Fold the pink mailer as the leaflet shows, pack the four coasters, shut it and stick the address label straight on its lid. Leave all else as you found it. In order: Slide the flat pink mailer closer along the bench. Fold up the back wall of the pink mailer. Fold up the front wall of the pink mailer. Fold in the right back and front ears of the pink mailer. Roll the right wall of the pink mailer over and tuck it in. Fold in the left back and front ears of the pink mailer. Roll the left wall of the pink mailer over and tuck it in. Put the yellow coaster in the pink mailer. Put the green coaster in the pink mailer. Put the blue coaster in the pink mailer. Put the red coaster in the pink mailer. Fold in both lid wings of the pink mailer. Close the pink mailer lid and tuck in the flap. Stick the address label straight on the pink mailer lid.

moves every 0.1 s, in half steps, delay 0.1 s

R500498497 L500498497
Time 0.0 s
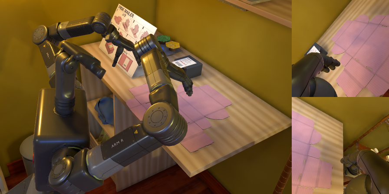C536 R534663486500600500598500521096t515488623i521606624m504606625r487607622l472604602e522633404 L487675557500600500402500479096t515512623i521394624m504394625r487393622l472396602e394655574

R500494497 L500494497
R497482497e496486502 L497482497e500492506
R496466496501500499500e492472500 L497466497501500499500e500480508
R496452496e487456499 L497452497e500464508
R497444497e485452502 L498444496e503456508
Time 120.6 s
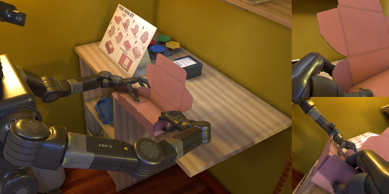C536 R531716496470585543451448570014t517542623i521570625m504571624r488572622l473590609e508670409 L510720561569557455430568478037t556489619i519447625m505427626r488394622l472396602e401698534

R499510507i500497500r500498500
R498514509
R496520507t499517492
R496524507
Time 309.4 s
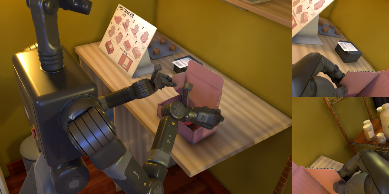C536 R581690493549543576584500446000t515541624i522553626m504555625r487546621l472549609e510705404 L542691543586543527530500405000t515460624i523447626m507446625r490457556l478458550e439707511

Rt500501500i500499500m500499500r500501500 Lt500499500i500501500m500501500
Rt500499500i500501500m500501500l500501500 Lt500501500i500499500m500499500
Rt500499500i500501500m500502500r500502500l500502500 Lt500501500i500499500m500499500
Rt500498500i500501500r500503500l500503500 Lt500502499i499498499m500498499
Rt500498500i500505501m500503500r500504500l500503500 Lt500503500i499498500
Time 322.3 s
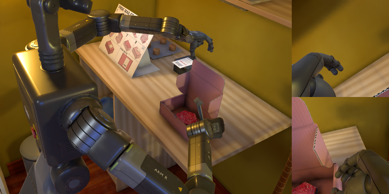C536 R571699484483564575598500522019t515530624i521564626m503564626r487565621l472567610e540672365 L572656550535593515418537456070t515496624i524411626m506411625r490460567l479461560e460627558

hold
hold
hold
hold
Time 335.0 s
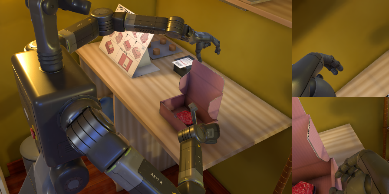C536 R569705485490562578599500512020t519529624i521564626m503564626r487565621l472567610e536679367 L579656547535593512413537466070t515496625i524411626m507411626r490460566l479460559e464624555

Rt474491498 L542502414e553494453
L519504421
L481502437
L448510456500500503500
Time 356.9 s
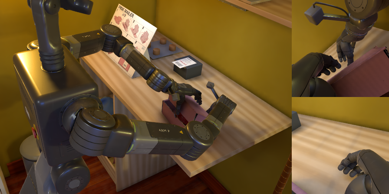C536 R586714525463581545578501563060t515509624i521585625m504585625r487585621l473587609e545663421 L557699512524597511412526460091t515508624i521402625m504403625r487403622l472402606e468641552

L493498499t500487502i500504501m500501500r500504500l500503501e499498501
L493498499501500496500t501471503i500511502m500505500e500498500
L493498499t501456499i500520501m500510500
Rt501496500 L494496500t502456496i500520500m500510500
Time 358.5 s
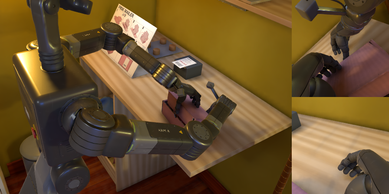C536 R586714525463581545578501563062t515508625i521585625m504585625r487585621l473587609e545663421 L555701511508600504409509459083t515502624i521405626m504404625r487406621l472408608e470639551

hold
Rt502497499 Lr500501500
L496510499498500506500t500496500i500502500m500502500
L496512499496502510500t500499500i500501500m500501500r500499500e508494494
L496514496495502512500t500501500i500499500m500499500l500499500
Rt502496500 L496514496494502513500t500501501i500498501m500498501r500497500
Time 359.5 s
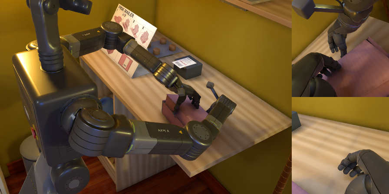C536 R586714525463581545578501563060t515510624i521585625m504585625r487585621l473587609e545663421 L554702511504600502409505459094t514509624i520401626m503399624r487404621l473407608e470637551

L490512494499502501500i501492497m501493500r500491500
L490508494i500498499m501496501
Rt501497500 L488510495499500501500i500501501
L490510494m502500501l500498499
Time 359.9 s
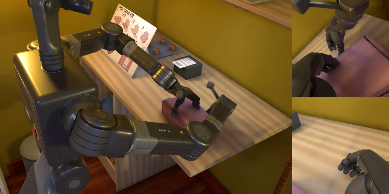C536 R586714525463581545578501563061t515509624i521585625m504585625r487585621l473587609e545663421 L553704510505600502409505460096t515512623i521392623m503391624r487393622l472398603e470639551

L491510495m501502501
Lm501504502
Lm501506502
Lm501507502
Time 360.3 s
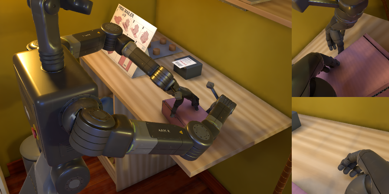C536 R586714525463581545578501563061t515509624i521585625m504585625r487585621l473587609e545663421 L552704509505600502409506459096t515513623i521393624m504388624r487393622l472396602e469639551

Lm501508502
Rt501498500 L493504496m501509502
L480492490500502500500m501510502
L461480481502502494500m501511502
Rt501499500 L437480471504500490500m500509501
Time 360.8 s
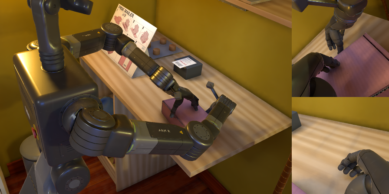C536 R585714526463581545578501563062t515508624i521585625m504585625r487585621l473587609e545663421 L551704509505600502409506460096t515513623i521394624m505391625r487393622l472396602e469639551

L423488463505500488500m499499499e480500517
Rt501500500 L424508462502500491500m499495499
Rt500501500 L440520471502500494500
L465524482
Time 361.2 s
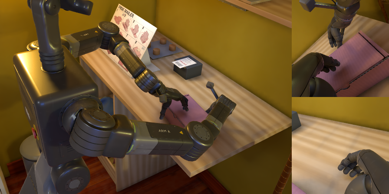C536 R585714526463581545578501563062t516508624i521585625m504585625r487585621l473587609e545663421 L539702503512599505409513460096t515512623i521394624m504396626r487393622l472396602e465640554

L485520492
L497516497
L499514499
Rt499501500 L499510499
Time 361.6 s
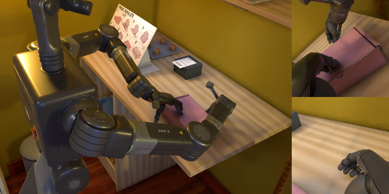C536 R585714526463581545578501563061t516509624i521585625m504585625r487585621l473587609e545663421 L535706501514599506410515460096t516512623i521394624m504393625r487393622l472396602e465643554

hold
hold
hold
R521478492t500505500i500495500m500495500r500495500l500494500 L499478501
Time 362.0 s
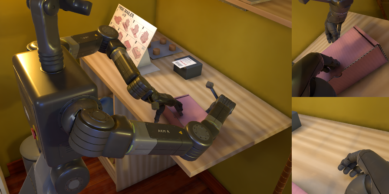C536 R585714526463581545578501563060t515509624i521585625m504585625r487585621l473587609e545663421 L535707501515599506410516460096t515512623i521394624m504393625r487393622l472396602e465644554

R539454481t500510500m500490500 L498452509499500501500e492468509
R547424462t500505500i500495500m500495500r500495500l500495500 L500428530506496490500e480460520
R534412444t500504500i500495500m500495500r500495500l500495500 L497428551511492478500e467466525
R517418432500492492500t500503500i500495500r500495500 L495432568517490469500e455478530
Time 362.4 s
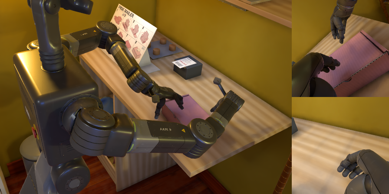C536 R592705522463581545578501563047t515516624i521579625m504577625r487579621l473580609e547659420 L535698505518598508411520459096t515512623i521394624m504394625r487393622l472396602e463639556

R500436428498482485500t500502500i500499500m500499500 L496432577518488465500e448482531
R487454427499472477500t501516497i500493499m500496499 L499434579519488463500e451482528
R479466428499468477500t500503499i500498500m500499500 L499440574516488466500
R473474425499468475500t501513497i500492499m500496499 L499462550511492478500
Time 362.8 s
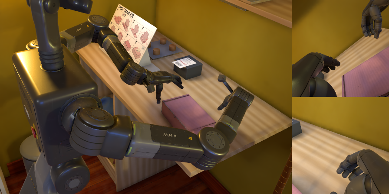C536 R593694508467585540569493572033t515526623i521573625m504574625r487575621l473577609e552655405 L536686520538590521421543456096t515512623i521394624m504394625r487393622l472396602e454635561

R471470424499468475500t500492502i500502501m500501501 L498478523
R471474424497468473500
R471474424499466475500
R471472424499466475500t500497500m500501500e494486428
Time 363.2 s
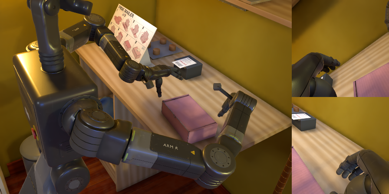C536 R588690494475591533551484584038t515521625i521574626m504574625r487575621l473577609e553655389 L536682525543587525425550456096t515512623i521394624m504394625r487393622l472396602e450635564

R470474422499466475500
R471474424497468473500
R470476425496468475500
R470474425497468476500
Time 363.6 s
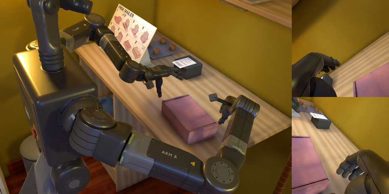C536 R583685479485595527529478593040t515519625i521574626m504574625r487575621l473577609e552653375 L536682524543587525425550456096t515512623i521394624m504394625r487393622l472396602e450634563

R472476429499468477500
R482484451499478483500
hold
R497496497
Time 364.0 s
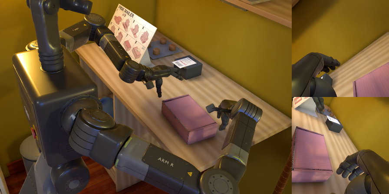C536 R580682467494597524509476597040t515519624i521574626m504574625r487575621l473577609e549651364 L536682524543587525425550456096t515512623i521394624m504394625r487393622l472396602e450634563

hold
hold
hold
hold
L493496499
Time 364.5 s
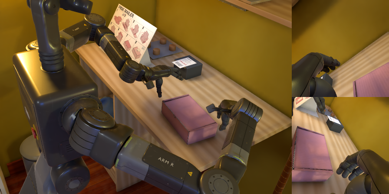C536 R580682467493597524509476597040t515519624i521574626m504574625r487575621l473577609e549651363 L536682524543587525425550456096t515512623i521394624m504394625r487393622l472396602e450634563

L493496499
hold
hold
hold
hold
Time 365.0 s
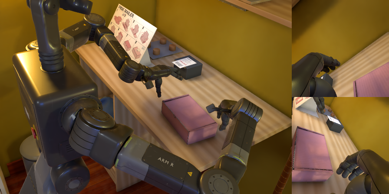C536 R580682467493597524509476597040t515519624i521574626m504574625r487575621l473577609e549651363 L535682524543587525425550456096t515512623i521394624m504394625r487393622l472396602e450634564

Li501500500r500513502l500503502
Li502500500m501500500r501546492l502524507
Li502500500m502500500r502561468l506556494
Li502500500r502546449l507560465
Lr502520459l504536454
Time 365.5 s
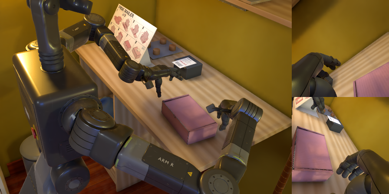C536 R580682467493597524509476597040t515519624i521574626m504574625r487575621l473577609e549651363 L535682524543587525425550456096t515512623i523394624m505394625r488441611l474426609e450634564

Ll501507468
Lr500501496l500499487
Lr500500495l501499495
Lt500497501i500502501r500499495
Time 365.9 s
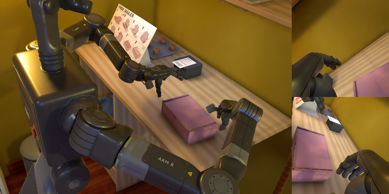C536 R580682467493597524509476597040t515519624i521574626m504574625r487575621l473577609e549651363 L535682524543587525425550456096t516512623i524394624m506394625r490461571l479461562e450634564

L497500521504498496500t499489502i500509501m500506500
L496504553506494490500t499484501i500514501m500511500
L493510583510490485500t500486501i500512500m500512500
L494512594513490482500t500490500i500510500m500512500e450514517
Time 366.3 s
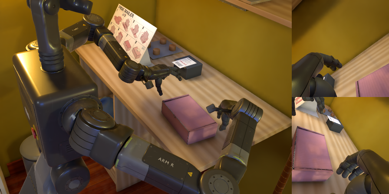C536 R580682467493597524509476597040t515519624i521574626m504574625r487575621l473577609e549651363 L536682528545585528427553456085t515502625i524404626m506400625r490460566l479461560e447635565

L494512594515490484500t500489500i500511500m500512500e457512512
L494512591515490484500t500488500i500511500m500512500e457512512
L495512590513490482500t500489500i500511500m500512500e464516508
L495510592513488482500t500491500i500512500m500512500e468516506
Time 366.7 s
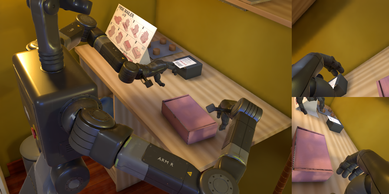C536 R579682467493597524509476597040t515519624i521574626m504574625r487575621l473577609e549651363 L535685546551577538436564457055t515487625i524419626m506416625r490460566l479461560e438638567

L497512591513490482500t500491500i500512500m500512500e472516504
L495510592515490484500t500492500i500506500m500505500e476516503
L495512590515490484500t500496500i500503500m500506500e483518501
L495512592513488482500t500499499i500502499m500502499e486518501
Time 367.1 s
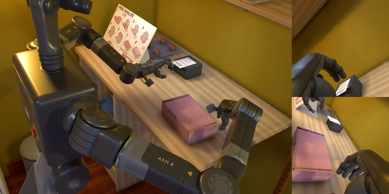C536 R580682467493597524509476597040t515519624i521574626m504574625r487575621l473577609e549650363 L535687564556567548447574459031t515476625i524432626m506429626r490460566l479461560e432641568

L497512591513488482500t501492498i499505499m500506499r500500499l500500498e493520499
L495510592513490482500t500499500i500501500m501501500r500501500l500500499e497520497
L497510591515490484500r500500501e504522496
L495512590515490484500r500500501l500500501e511524494
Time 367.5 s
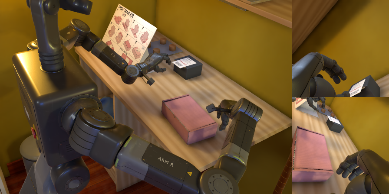C536 R580682467493597524509477597040t515519624i521574626m504574625r487575621l473577609e549651363 L535689581560556557459583462021t516471624i523435625m506434625r490460566l479461559e431644568

L497508567511492488500t500501500i500499500e512518495
L498504536
L498498509501498496500
hold
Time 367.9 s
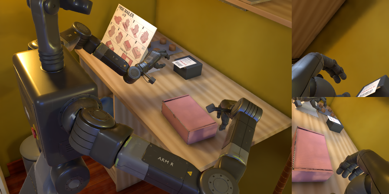C536 R580682468493597524509477597040t515519624i521574626m504574625r487575621l473577609e549651363 L535690595561547564467588466025t515473624i524434625m507433625r490460567l479461560e432647568

hold
L515528513500498500500
L532556531
L543572541
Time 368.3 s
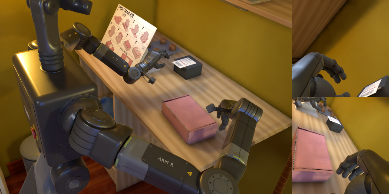C536 R579682467493597524509476597040t515519624i521574626m504574625r487575621l473577609e549651363 L535691596561546564469589466025t515473624i524433625m507433625r490460567l479461560e433648567

L545560546500498500500e565540469
L542542543
L538524542
L530510535
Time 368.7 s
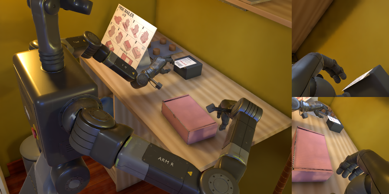C536 R580682468493597524509477597040t515519624i521574626m504574625r487575621l473577609e549651363 L545704605560547565469589465025t515473624i524433625m507433625r490460567l479461560e446657561

L526502531
L523500526
L520498523
L514498515
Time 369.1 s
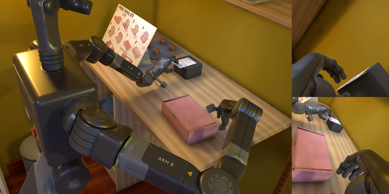C536 R580682467493597524509476597040t515519624i521574626m504574625r487575621l473577609e549651363 L550705611560547565469589465025t515473624i524433625m507433625r490460567l479461560e450659558

hold
hold
hold
Lt500497500i500502500m500503500
Lt500495500i500505500m500505500
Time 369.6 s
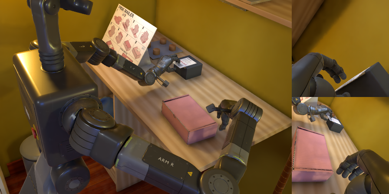C536 R580682467493597524509476597040t515519624i521574626m504574625r487575621l473577609e549651363 L552705613560547565469588465025t515473624i524433625m507433625r490460567l479461560e453660557

Lt500495500m500505500
Lt500496500i500505500m500505500
Lt500496500i500505500m500505500
Lt500496500i500505500m500505500
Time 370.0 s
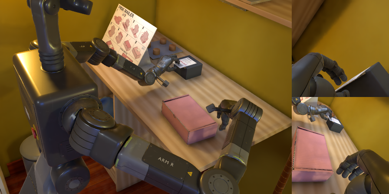C536 R580682467493597524509477597040t515519624i521574626m504574625r487575621l473577609e549651363 L552705613560547565469588465015t515468624i524439625m507439625r490460567l479461560e453660557

Lt500496500i500505500m500505500
Lt500496500i500505500m500506500
Lt500496500i500505500m500506500
Lt500496500i500501500m499501500
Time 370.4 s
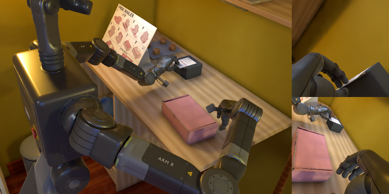C536 R580682467493597524509477597040t515519624i521574626m504574625r487575621l473577609e549651363 L552705613560547565469589465004t515463624i524444626m507445626r490460567l479461560e453660557

Lt500495500
Lt500496499i499504499m499505498r500500499
Lt501491496i498508497m500509496r500500497l500500498
Lt501485494i498511496m499512495l501500497
Lt501484493i498510496r500500497
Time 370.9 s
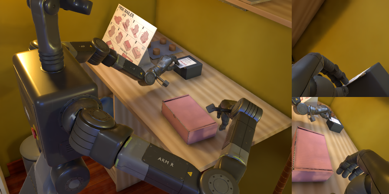C536 R580682467493597524509476597040t515519624i521574626m504574625r487575621l473577609e549651363 L552705613560546565469589465000t515461625i524447626m506446626r490460565l479461559e453660557

Li498508497r500500497l501499497
Lr500500497
Lm500510495r500500497l500500498
Lt502484494r500500497l500500498
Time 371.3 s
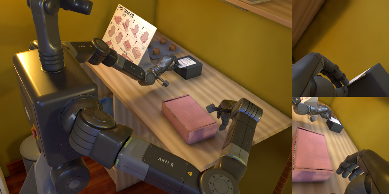C536 R580682467493597524509476597040t515519624i521574626m504574625r487575621l473577609e549651363 L552705613560546565469589466000t515461624i523448625m505447626r490460562l479460555e453660556

hold
Lr500499497l500499498
hold
R496500510496492499500 L496494496
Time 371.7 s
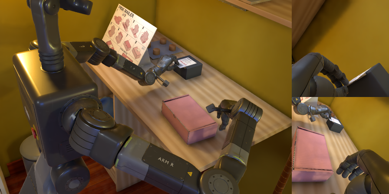C536 R580682467493597524509476597040t515519624i521574626m504574625r487575621l473577609e549651363 L552705613560546565469589466000t515461624i523448625m506447626r490460558l479460553e453660556

R496502529487480494500 L493482496r500499499l500499499
R494504546480470490500 L490466494
R493504553477466487500 L484448491e475458528
R492504551477464487500 L479428487r499499499l500500499
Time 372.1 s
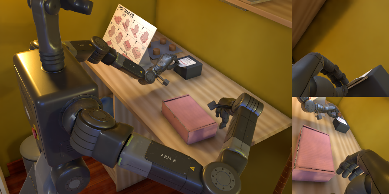C536 R580683472494598517498483599040t515519624i521574626m504574625r487575621l473577609e551650371 L551702612560546565469589466000t515459624i523448625m506448626r490459557l478458552e451658558

R492504551475464489500 L478412480
R494504540481472491500 L482416460
R496502523488484495500 L488430433500502500500
L496456403501504499500e486474509
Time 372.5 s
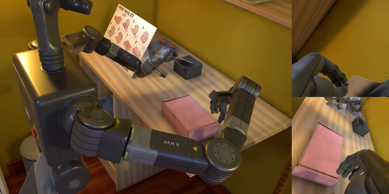C536 R578684481499600501476499597040t515519624i521574626m504574625r487575621l473577609e555648388 L547688609560547565469588465000t515459624i523448625m506449626r490458556l478458551e443648565

L503474382
L510488372503504500500
L512496372503504500500e530514487
L511500376501506499500e536514484
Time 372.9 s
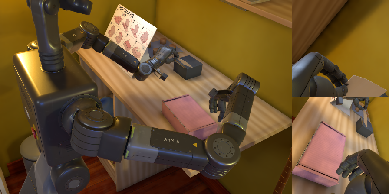C536 R578684481500600499473501596040t515519624i521574626m504574625r487575621l473577609e555647390 L548682589561546564469589467000t515459624i523448625m506449626r490458556l478458551e442646565

L510500375e541516481
L508500373501506499500e548518476
L510498372e552520471
R497496497 L510496375503504497500e556522467
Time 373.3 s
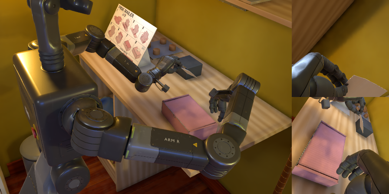C536 R579684481500600499473501596040t515519624i521574626m504574625r487575621l473577609e555647390 L550683565564545562468589468000t515459624i523448625m506449626r490458556l478458551e449648562

L511496373501504499500e559524461
L508500373501504499500e560526457
L508496376501504499500e564524450
L508498376501504499500t500486495i498508497m499508496r500499500e562526445
